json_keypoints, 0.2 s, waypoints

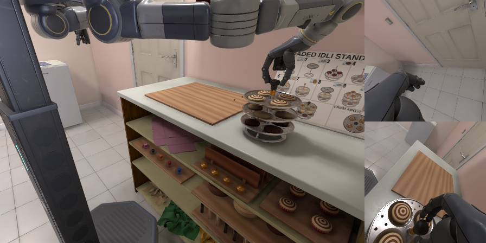R 433 -545 1079, 0 0 -100, 30 95 0, 34, tips 15 22 124, 24 71 125, 6 72 126, -10 40 66, -22 39 59. L 336 504 1167, 0 0 -100, -79 -61 0, 96, tips 15 12 123, 21 -106 124, 4 -106 125, -13 -107 122, -28 -104 102. Base. Camera -237 -687 1230, 70 56 -44, 62 -78 -1
{"right": {"points": [433.4, -545.4, 1198.6, 425.3, -570.6, 1078.5, 441.6, -519.1, 1078.8], "thumb": [15.1, 22.3, 124.2], "index": [24.2, 70.8, 125.3], "middle": [5.9, 71.5, 125.5], "ring": [-10.1, 40.1, 66.1], "little": [-21.6, 38.9, 59.3]}, "left": {"points": [335.5, 503.5, 1286.9, 289.9, 468.1, 1166.8, 381.5, 539.3, 1167.1], "thumb": [15.1, 12.0, 123.1], "index": [21.1, -105.7, 124.2], "middle": [4.0, -106.2, 125.3], "ring": [-12.5, -106.9, 121.5], "little": [-28.1, -104.4, 102.2]}, "base": [0.0, 0.0, 0.000]}

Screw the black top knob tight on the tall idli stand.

{"right": {"points": [433.8, -546.2, 1198.3, 425.8, -571.2, 1078.2, 440.8, -519.6, 1078.5], "thumb": [14.4, 22.9, 124.2], "index": [24.2, 70.6, 125.3], "middle": [5.8, 70.9, 125.4], "ring": [-10.2, 40.1, 65.8], "little": [-21.4, 38.9, 59.3]}, "left": {"points": [335.0, 503.5, 1287.1, 289.5, 468.0, 1167.0, 381.1, 539.2, 1167.2]}}
